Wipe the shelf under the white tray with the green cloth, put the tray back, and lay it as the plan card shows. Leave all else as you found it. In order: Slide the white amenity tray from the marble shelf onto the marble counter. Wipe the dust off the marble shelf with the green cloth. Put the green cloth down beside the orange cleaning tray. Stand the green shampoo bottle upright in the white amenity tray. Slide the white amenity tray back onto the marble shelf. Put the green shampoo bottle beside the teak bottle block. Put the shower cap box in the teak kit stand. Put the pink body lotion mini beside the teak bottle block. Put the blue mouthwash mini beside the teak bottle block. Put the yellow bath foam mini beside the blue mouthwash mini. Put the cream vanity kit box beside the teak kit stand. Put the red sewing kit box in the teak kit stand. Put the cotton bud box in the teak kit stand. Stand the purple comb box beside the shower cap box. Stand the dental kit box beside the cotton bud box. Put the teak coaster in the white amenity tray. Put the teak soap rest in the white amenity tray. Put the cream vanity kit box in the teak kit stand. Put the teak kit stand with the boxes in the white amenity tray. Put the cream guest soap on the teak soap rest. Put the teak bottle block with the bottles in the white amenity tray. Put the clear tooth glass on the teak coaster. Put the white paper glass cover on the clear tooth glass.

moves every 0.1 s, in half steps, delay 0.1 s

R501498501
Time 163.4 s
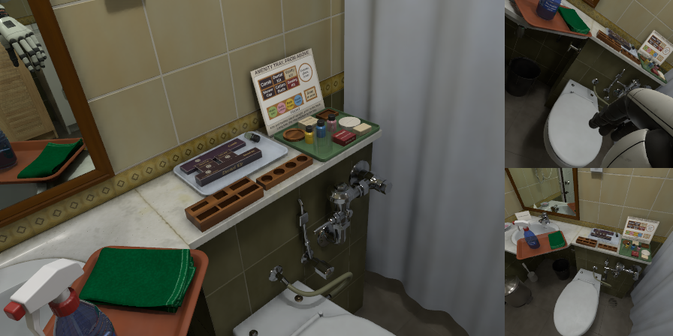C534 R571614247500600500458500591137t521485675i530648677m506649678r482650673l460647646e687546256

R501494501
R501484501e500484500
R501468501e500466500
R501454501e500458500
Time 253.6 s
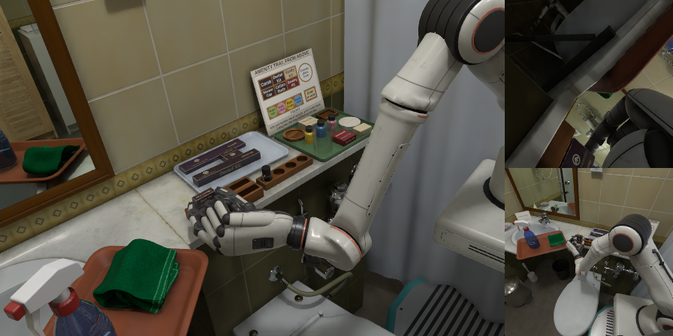C534 R466629415440479577421499438027t521534676i522600678m509564589r486561580l469559572e578547403

R503508500
R503510500
R501510501
R501508501
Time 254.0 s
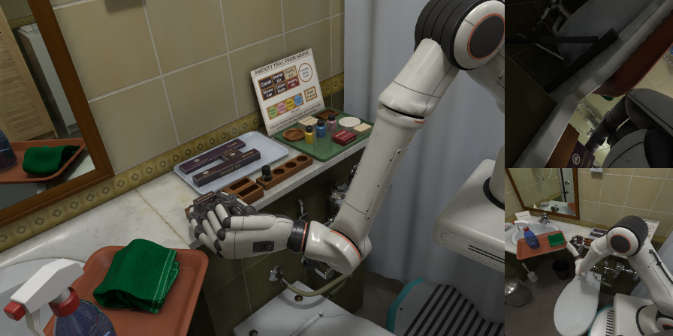C534 R466632415440479577421499438027t523534676i522600678m509564589r486561580l469559572e577549403

R501508501
R501508499
R501508499
R501508501t500509498
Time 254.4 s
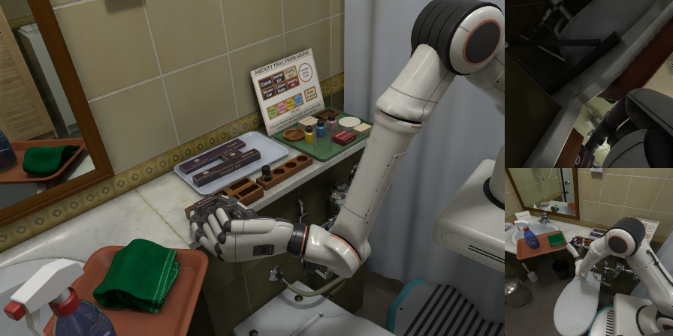C534 R466634415440479577421499438027t523534676i522600678m509564589r486561580l469559572e575551402

R501506501
hold
R503500500
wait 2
Rt500505499i501495499
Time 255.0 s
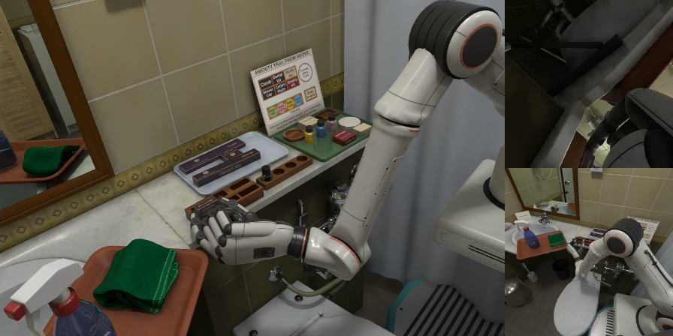C534 R466635415440479577422499438028t522533676i522600678m509564589r486561580l469559572e575551402

Rt500501500i500499500
Rt500499500i500501500
Rt500498500i500502500
Rt500498500i500502500
Rt500497500i500502500
Rt500496500i500503500m500500501r500500501l500500501
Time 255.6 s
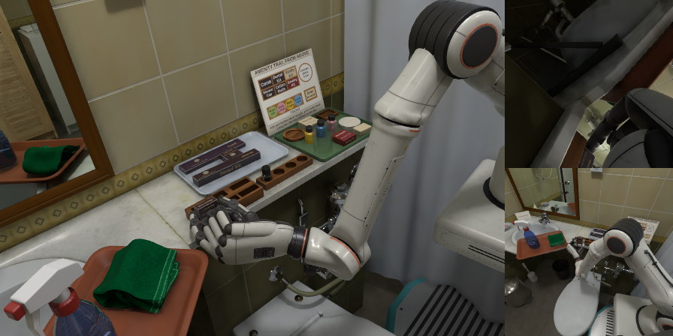C534 R466635415440479577422499438032t522531676i522603678m509564589r486561580l469559572e575551402

Rm500498507r500498506l501498505
Rt500497500i500502500m500497510r500498505l500498504
Rm500498511r500497509l501498507
R503494500i500501500m500500508
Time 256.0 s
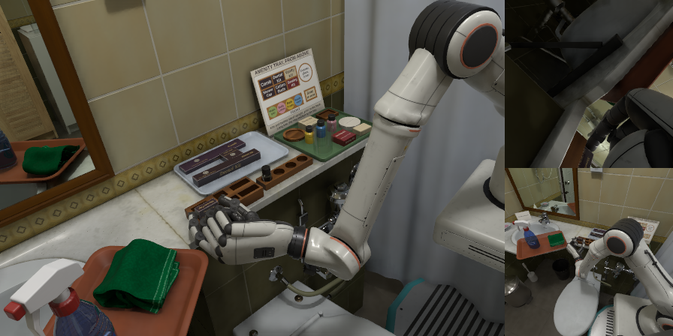C534 R466635415440479577422499438036t522527676i522606678m509561599r486558586l469557578e575551402

R506486495m500501506r500499507l500500504
R509478492t499500500r500500503l500500502
R510474491r500500503l500500502
R509478492l501500502
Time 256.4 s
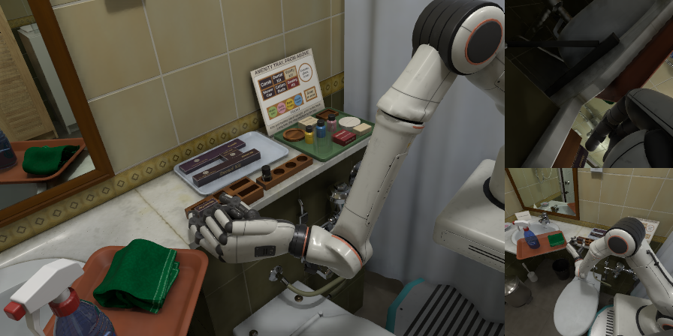C534 R467632414440479577422499438037t521527676i522606678m509562605r486557593l469557582e577549402

R506488495l501499502
hold
hold
R508482503494498500500t500502500i499498500
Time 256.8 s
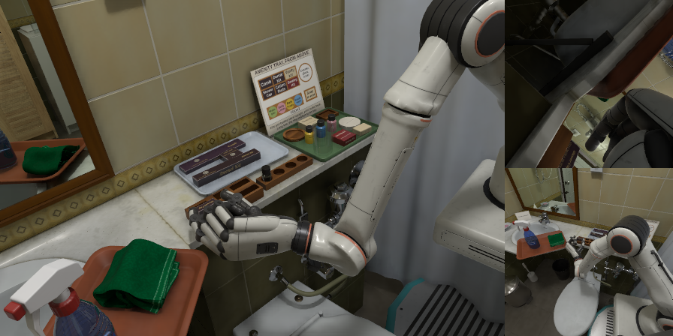C534 R467630413440479577422499438037t521527676i522606678m509562605r486557594l470556584e578548402

R519464507487498498500t500508500i499493500
R531454520479498495500t500511500i500489500
R539456535472500490500t500501500i500499500r500500499
R546458548468502488500t501504499i501495499m500500498r500500497l500500498
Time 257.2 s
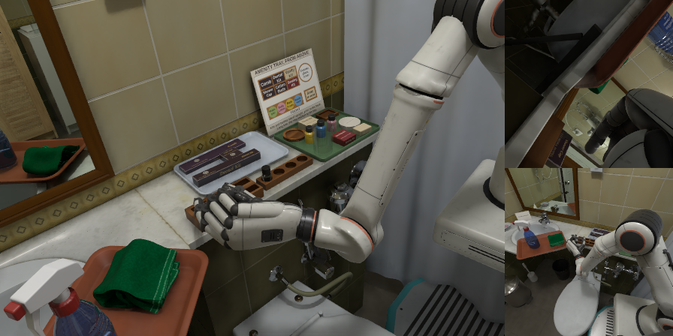C534 R472624416438490578422494437024t521535676i521598678m509562605r486557594l470556584e590536407

R551462554465502488500t500502500i500496500m499500501r499500500l500500501
R555466561465504488500t500502501i500497501r500500501l500500501
R555468564465506488500t500501501i500498501
R556472565464508490500t500501500i500498500m501500500
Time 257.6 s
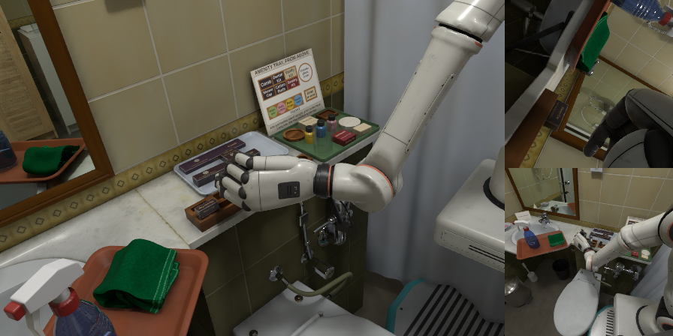C534 R484617430440518578420485442022t521536677i522597679m508562605r486557594l469556585e611523418

R556476568462508491500t500507499i500492498m500500497r500500497l501500498
R557478572462510491500t500502500i499499500m500499500r499500500l501500500
R558478574464512492500m500500501r500500501
R557482572465514494500m500500502l500500501
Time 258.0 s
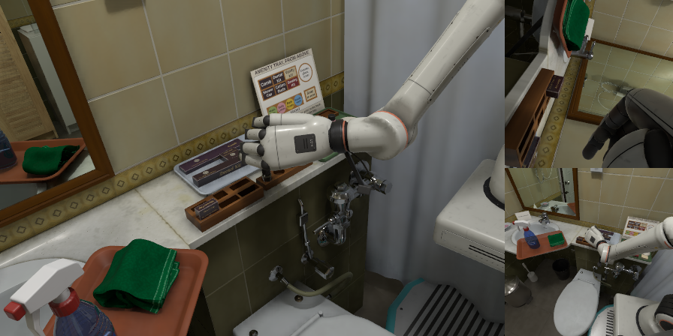C534 R495614443446541573416477451016t522540676i522593678m509561604r486557593l470556584e634518425

R558484574466516493500
R558486577466518493500t500499500
R558488577466518493500
R558490580466520493500
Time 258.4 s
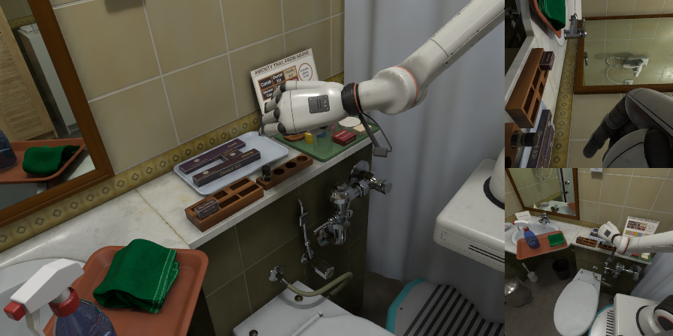C534 R508612459456562565410471467019t521539677i521595679m509561605r486557594l470555585e652519424

R557492578469520493500
R551496575471520494500
R547498571472520493500
R534500556481516493500
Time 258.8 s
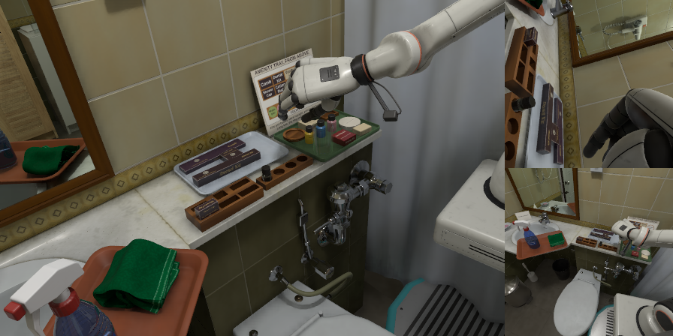C534 R521612474468578553405470487019t521538677i521595679m509561605r486557594l470555585e659521418

R519502534489510497500
R511504525496506498500
R514504525497506497500
R516506524495506497500
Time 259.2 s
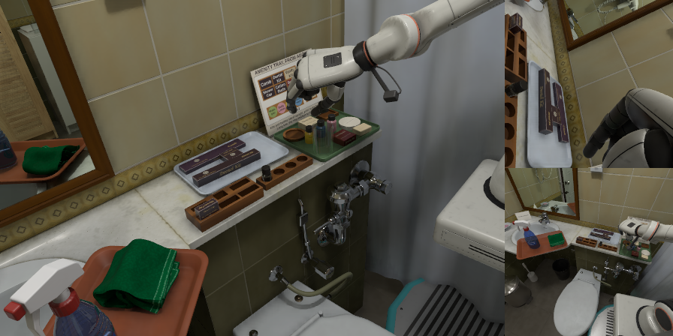C534 R525612480474583549404472496019t521538677i521595679m509561605r486557594l470555585e659521417

R512502519493506498500
R509500516494504500500
R509500516494502500500
R512500519494502500500
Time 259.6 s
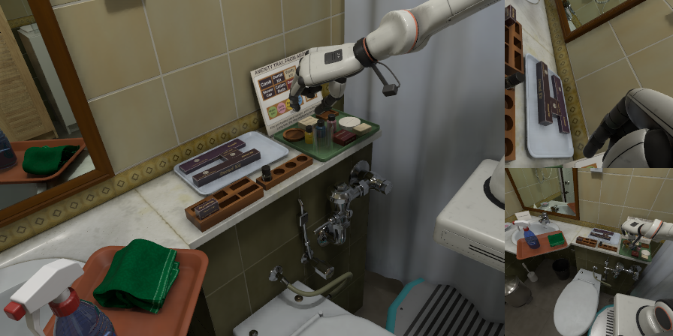C534 R527612484477586545404474501019t521538677i521595679m509561605r486557594l470555585e658520416

R516502524492504500500
R529506541483512496500
R541508560474518492500
R545512568469520490500
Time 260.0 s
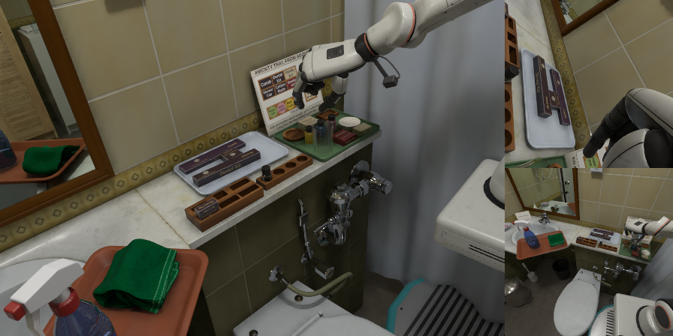C534 R532613490482591538403477510019t521538677i521595679m509561605r486557594l470555585e654520415

R545516565469520490500
R542520562469520490500
R538524557469518490500
R531530547472516490500
